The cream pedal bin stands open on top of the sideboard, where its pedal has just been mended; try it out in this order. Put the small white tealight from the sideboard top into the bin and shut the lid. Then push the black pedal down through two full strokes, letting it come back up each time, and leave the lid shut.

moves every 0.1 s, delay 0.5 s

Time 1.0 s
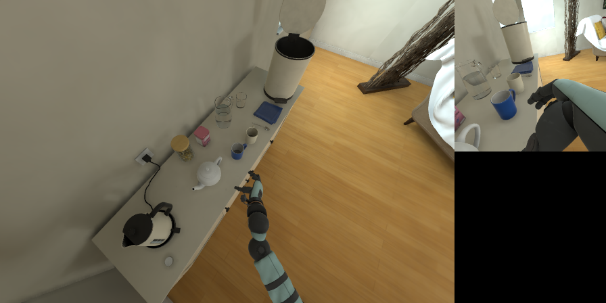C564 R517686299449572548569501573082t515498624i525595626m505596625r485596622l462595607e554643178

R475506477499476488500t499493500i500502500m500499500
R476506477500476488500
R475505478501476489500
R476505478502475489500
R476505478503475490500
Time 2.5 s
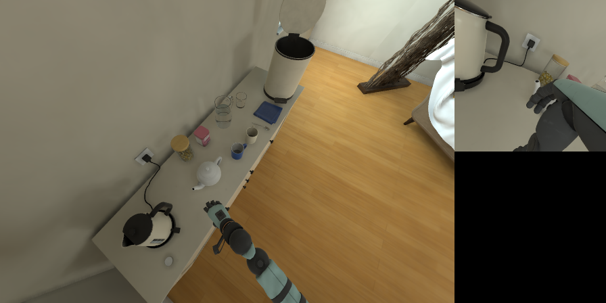C564 R478696259483599503435486575066t515507625i524588626m505588625r486588622l463588609e564641180

R480505476507475496500
R479505476508475497500
R480506475508475498500
R479505476508474499500
R478506475507474499500
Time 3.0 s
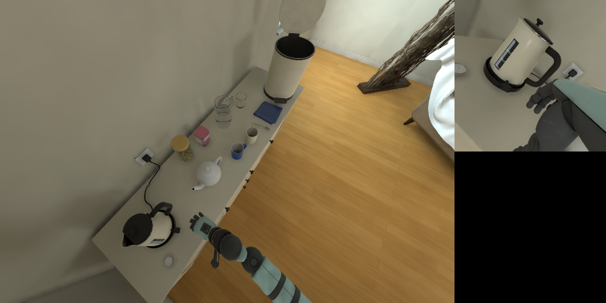C564 R467699247491599512406488533066t515507625i524588626m505588625r486588622l463588609e563643185

R476505474507475500500
R475506473507474500500
R474507472507474501500
R469507472506475501500
R467508471504476501500
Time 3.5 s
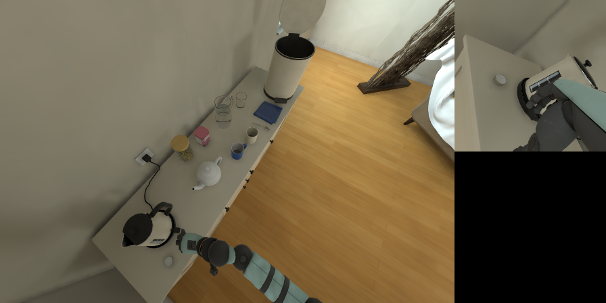C564 R455702233487597522402491483066t515507625i524588626m505588625r486588622l463588609e559645193

R469506477502481501500
R477504485501488501500
R487502492500493500500
R495501497
hold
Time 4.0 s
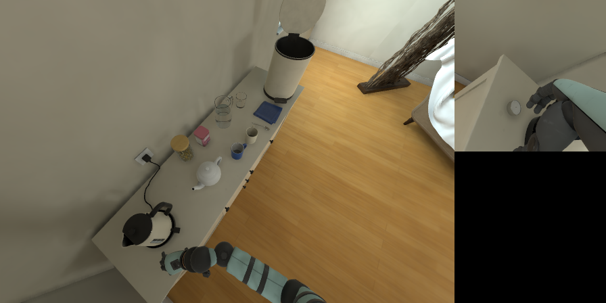C564 R438705218474593525422495437066t515507625i524588626m505588625r486588622l463588609e546648203

hold
R500501500t500497500i500501500l500499500
R497506500t500501500i500498500m500496500r500496500l501495500
R494512499500499501500i500497500m500495500r500495500
R489519499m500495500
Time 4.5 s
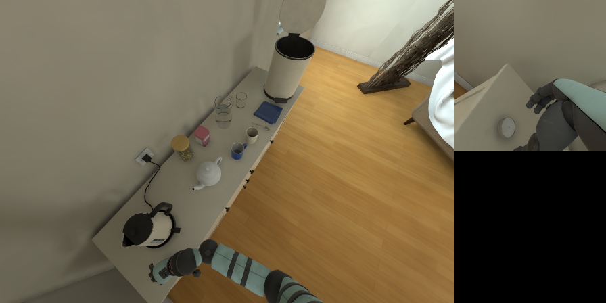C564 R431707213471593523431496428066t515507625i524588626m505588625r486588622l463588609e538649207

R487526499500499500500i500497500
R490525500500499500500t500502500i500497500
R497521500
R500516499
R500510499t500502500
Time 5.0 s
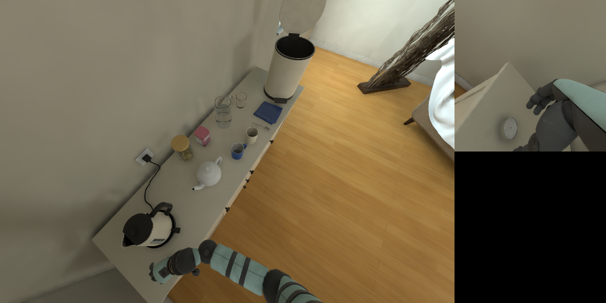C564 R428712213470593522431495427063t515507625i524586626m505584625r486583622l464583609e536649208

Rt500501500i500499500m500499500
Rt501510499i500494499m500497499
R500501500t501520498i499489499m500494499
Rt502524496i499488498m500494499
Rt501514498i499491499m500492500r501489500l502490500
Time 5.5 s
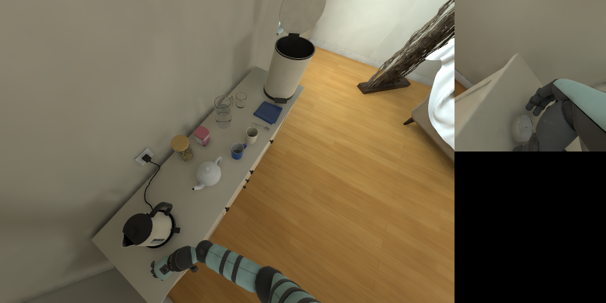C564 R426722213470593522432495427059t515509625i524583626m505582625r486583622l464583609e531648210

Rt501507499i499491499m500491500r501486500l503486500
R501499501t500504499r501486500l503487500
R501493501t501506499i499490499m500495500r501492500l502492500
R502483500t501504499i499493499r500495500l501495500
R509471501500503501500t501506499m500498500r500497500
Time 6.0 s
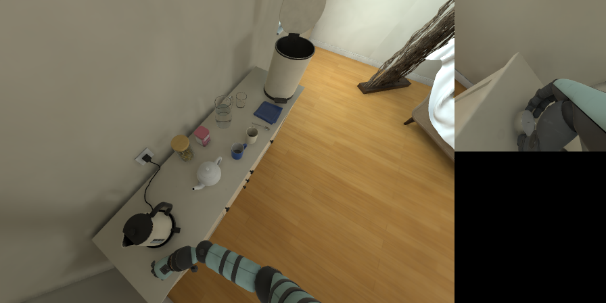C564 R426723213470593522432495427033t515527623i523575625m505575624r486581622l465581609e531648210

R519461503500507501500m500499500
R525457507499512501500t501508499i499493500m500498500r500498500l500499500
R525454512498516501500t501510498i499493499
R524453517497520502500t501511498i499492499
R520454520495522504500t501512497i499491498m500497499
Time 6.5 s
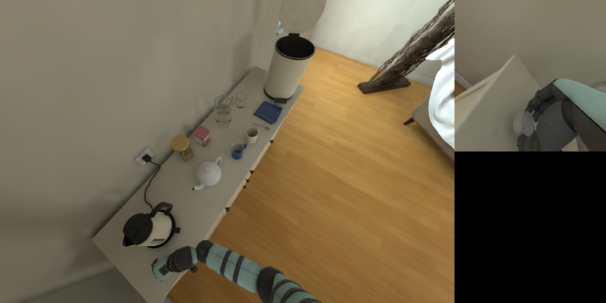C564 R428715213469592523431495428031t515524624i523572625m505569625r488566622l468566609e535649208

R515456522493523505500t502514497i499490498m500495499r500499500l500499500
R510458524492524505500r500498500l500498500
R507461524491523506500t502513497
R504464525491522507500
R502466526490522507500
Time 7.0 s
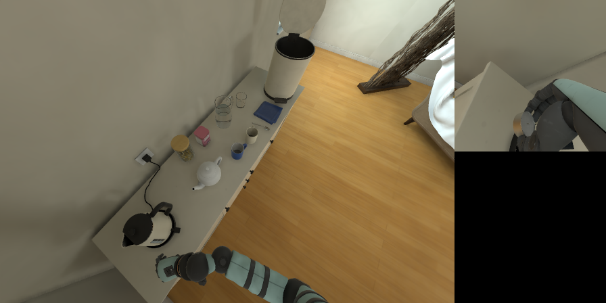C564 R441690220474593527412488454031t515524624i523571626m505569625r488564622l468565609e554647200

R500466525490521508500
R499468524490520508500t501511498i499491498m500497499
R499471522490517508500t502513497i499490498m500496499
R499478516493512506500t502511498i499491498m500497499
R500486510496508504500t501509498i499492498
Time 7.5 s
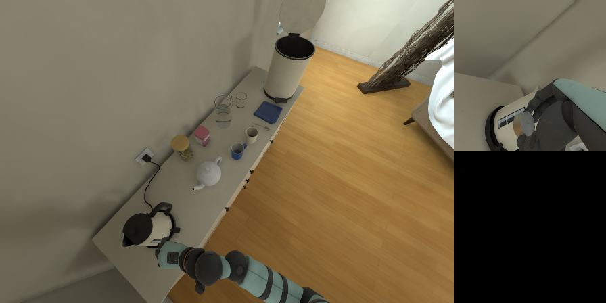C564 R445668234473594521404473500030t515524624i523571626m505568626r488562622l469563609e558646197

R500493504498504502500
hold
hold
hold
R500499500
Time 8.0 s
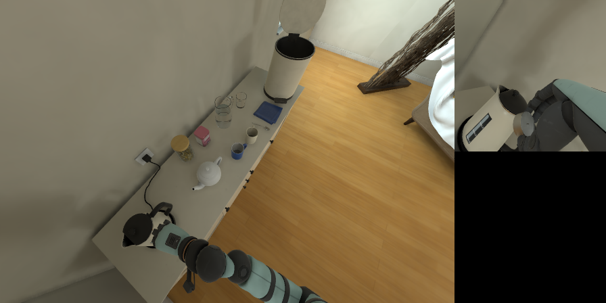C564 R444654243466593515412463531030t515524624i523571626m505568626r488562622l469563609e555647197

R500493500e501493499
R500485501e501484499
R500479501e500479500
R500475500e498479500
R500474500e498480501
R500478500e500480500
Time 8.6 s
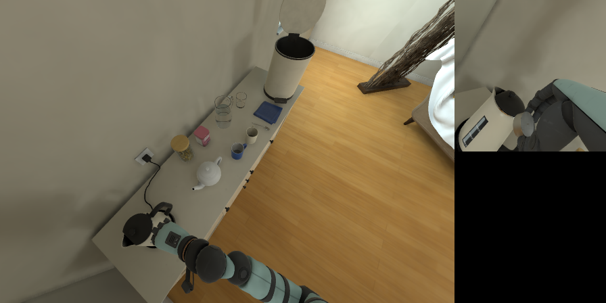C564 R444654243466593515413463532031t515524624i523571625m505568625r488562622l469563609e555647198

R500480500e501480500
R500480500e501480500
R500480500e501480500
R500480500e501480500
R500482500e502480499
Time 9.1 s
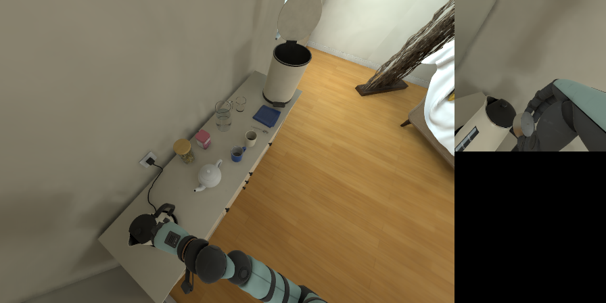C564 R444652244466593515413463532031t515524624i523571625m505568625r488562622l469563609e555648198

R500487500e504479499
R500494500
Rt502510498
hold
hold
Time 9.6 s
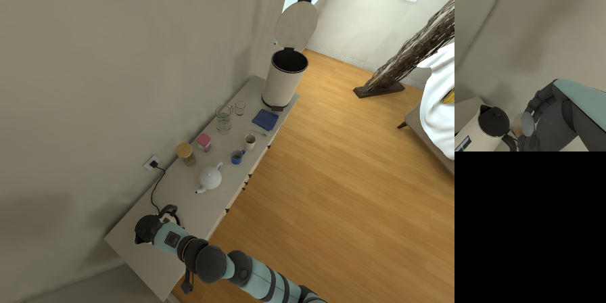C564 R444652244466593515413463532031t515524624i523571625m505568625r488562622l469563609e555647198

hold
hold
B500498500
B500495500
B500491500
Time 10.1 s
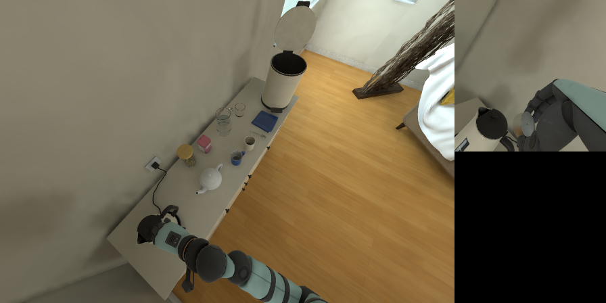C564 R444654244466593515413463532031t515524624i523571625m505568625r488562622l469563609e555647197

B501488500
B501484500
B501479500
B501475500
B501472500
B501469500
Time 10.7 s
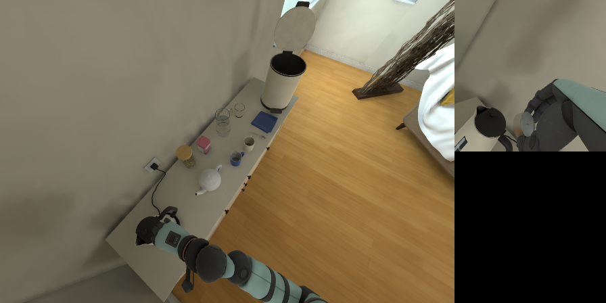C564 R444654244466593515413463532031t515524624i523571625m505568625r488562622l469563609e555647197

B501465500
B502461500
B502458500
B502456501
B502453501
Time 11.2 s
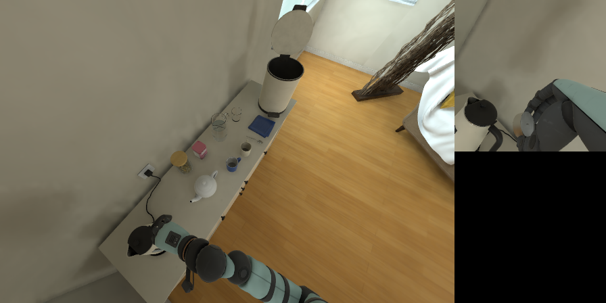C564 R444654244466593515413463532031t515524624i523571625m505568625r488562622l469563609e555647198

B502449500
B502446500
B502443500
B503441500
B503439500
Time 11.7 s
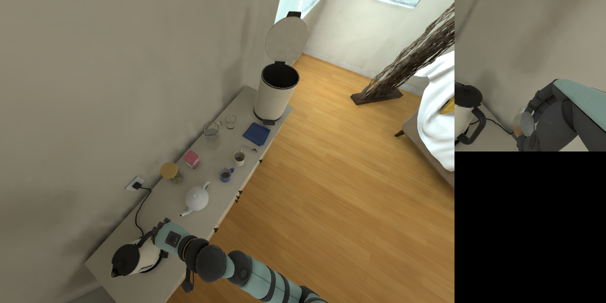C564 R444654244466593515413463532031t515524624i523571625m505568625r488562622l469563609e555647198

B503437500
B502435500
B503433501
B503432501
B503430500
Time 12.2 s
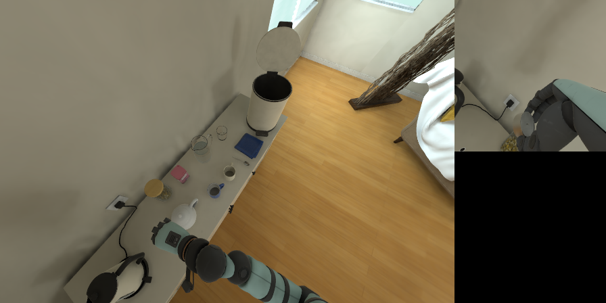C564 R444654244466593515413463532031t515524624i523571625m505568625r488562622l469563609e555647197

B503429500
B503429500
B503428500
B503427500
B503426500
